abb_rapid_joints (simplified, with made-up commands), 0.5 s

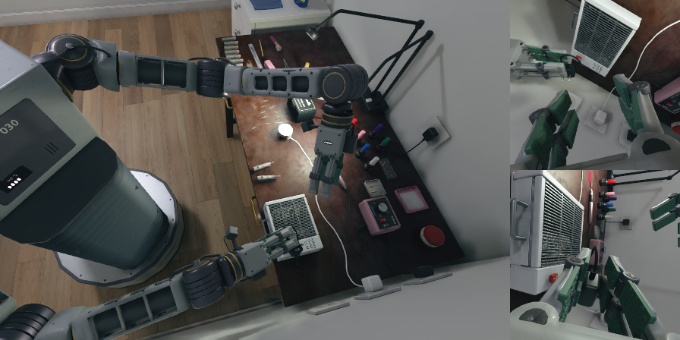R joints 58 8 -56 74 -112 35 -90, 725 200 887, 45 83 -33, 41 13 90, 23. L joints 70 40 -31 67 78 -97 16, 738 340 992, 31 -48 -82, 10 87 -47, 60. Torso joints 179. Camera 694 18 1549, -19 41 -89, 85 52 7
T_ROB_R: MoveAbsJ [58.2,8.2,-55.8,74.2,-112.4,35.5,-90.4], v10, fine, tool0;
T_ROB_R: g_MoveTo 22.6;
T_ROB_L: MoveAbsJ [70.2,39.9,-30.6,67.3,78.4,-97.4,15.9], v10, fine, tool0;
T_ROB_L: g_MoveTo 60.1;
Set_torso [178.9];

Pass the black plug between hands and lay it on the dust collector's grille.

T_ROB_R: MoveAbsJ [66.3,-0.1,-57.7,58.4,-97.3,38.9,-133.5], v150, fine, tool0;
T_ROB_R: g_MoveTo 1.0;
T_ROB_L: MoveAbsJ [70.5,36.6,-32.2,64.6,74.9,-92.6,16.1], v100, fine, tool0;
